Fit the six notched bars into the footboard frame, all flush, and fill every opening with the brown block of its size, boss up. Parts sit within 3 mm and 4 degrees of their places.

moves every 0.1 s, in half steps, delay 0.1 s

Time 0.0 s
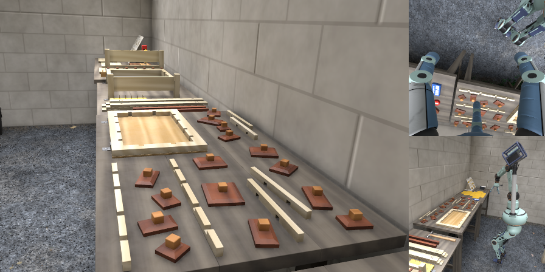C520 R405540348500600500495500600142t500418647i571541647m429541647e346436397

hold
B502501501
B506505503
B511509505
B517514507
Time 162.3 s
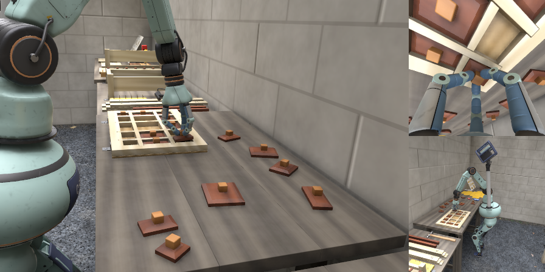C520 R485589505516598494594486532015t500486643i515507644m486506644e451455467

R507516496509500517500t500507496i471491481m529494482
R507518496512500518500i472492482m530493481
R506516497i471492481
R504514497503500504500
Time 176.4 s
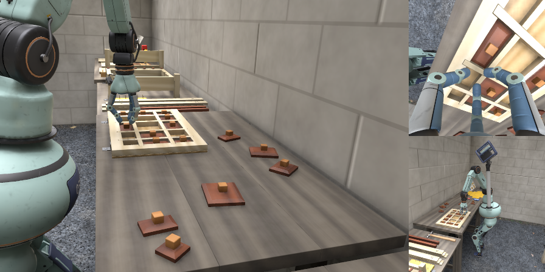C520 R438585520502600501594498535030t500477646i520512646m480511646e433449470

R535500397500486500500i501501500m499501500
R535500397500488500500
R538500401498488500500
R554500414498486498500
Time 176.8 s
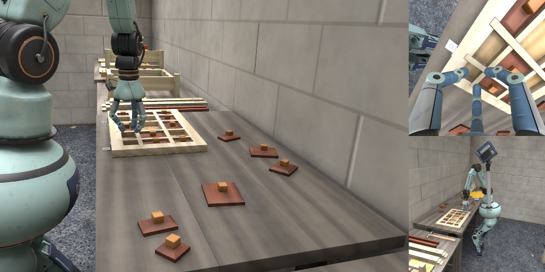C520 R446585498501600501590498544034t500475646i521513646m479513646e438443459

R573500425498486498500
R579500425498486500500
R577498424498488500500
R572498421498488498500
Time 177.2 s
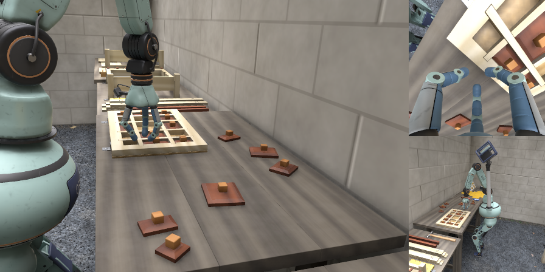C520 R462585478501600501584499554035t500475646i522513646m478513646e444442449

R567500416498488498500
R561500408498488500500
R555498406498490500500
R546500401498490498500
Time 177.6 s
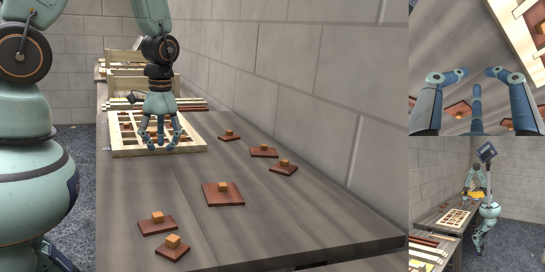C520 R476585459500600501579499562035t500475646i522513646m478513646e449442440

R537500399498490498500
R531500398498490500500
R524500393498490500500
R515500391498490500500
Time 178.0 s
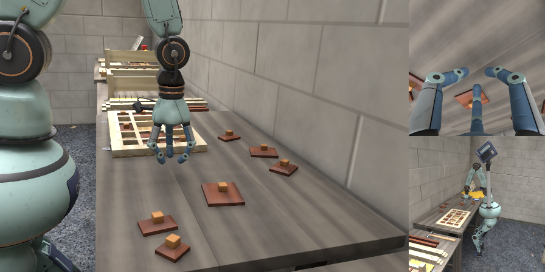C520 R485585438500600501574499567035t500475646i522513646m478513646e452441431

R507500391498488500500
R497502393498488500500
R491502392498488500500
R487500394498486500500
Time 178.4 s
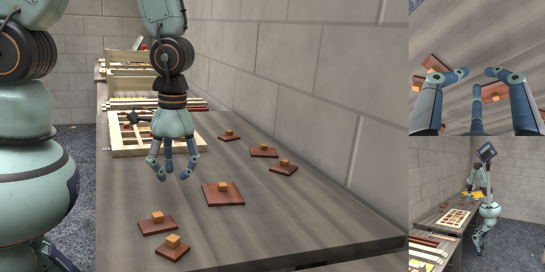C520 R487585414500600501568499574035t500475646i522513646m478513646e454442420

R487500394498486500500
R506502395498486500500
R527502397498488500500
R534500406498488500500
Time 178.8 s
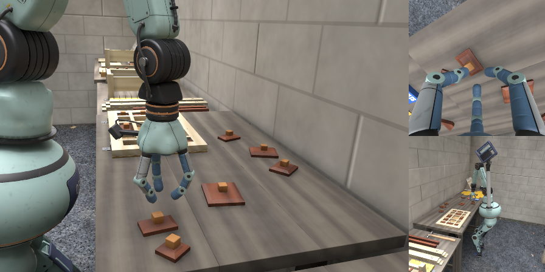C520 R486585392500600501560499580035t500475646i522513646m478513646e455443410

R529500419498490500500
R523502438498492500500
R516504458
R508504478498498500500
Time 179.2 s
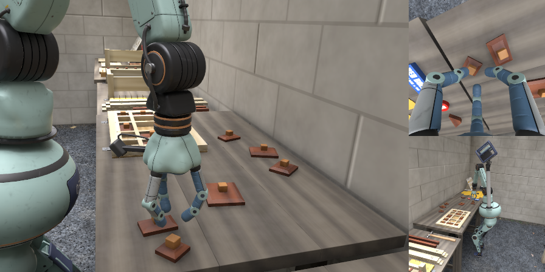C520 R492585375500600501554499584035t500475646i522513646m478513646e458446401

hold
hold
R500500502
hold
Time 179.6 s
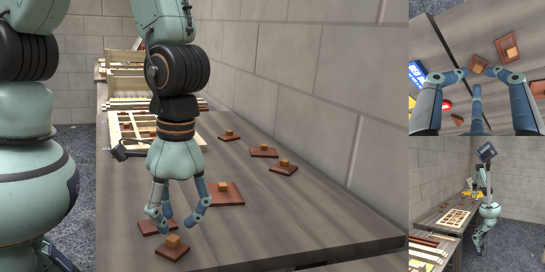C520 R493585371500600500553500585035t500475646i522513646m478513646e459447399

hold
hold
R498520500
R498538500
R500542500
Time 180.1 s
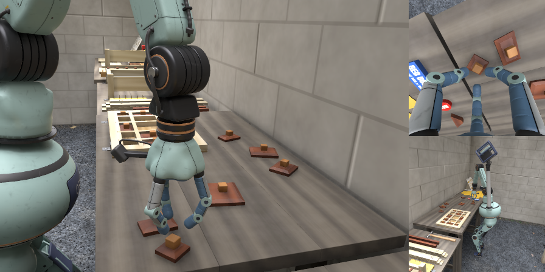C520 R493587371500600500553500585035t500475646i522513646m478513646e460448399

R500534500t500501500
R500522500t500505498i493496497m507496497
R500514500500500498500t500503500i498498500m502498500
Rt500506498i491495497m509495497
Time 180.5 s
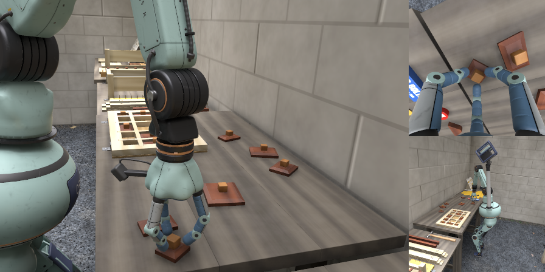C520 R493594371500600500553500585032t500476646i520512646m480512646e465453396

Rt500499502i501501502m499501502
R500500500t500504499i494496498m506496498
Rt500509496i487493493m513493493
Rt500518491i478487486m522487486
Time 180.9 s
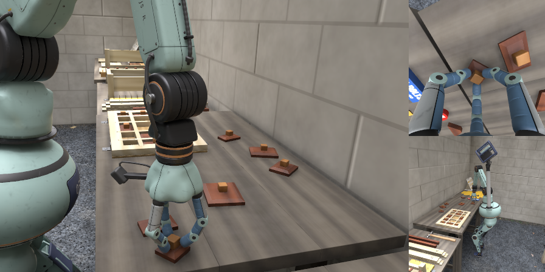C520 R493595371500600500553500585024t500479646i517510646m483510646e466453396

Rt500518490i475487483m525487483
hold
R500496500t500513493i475490484m525490484
R500488500
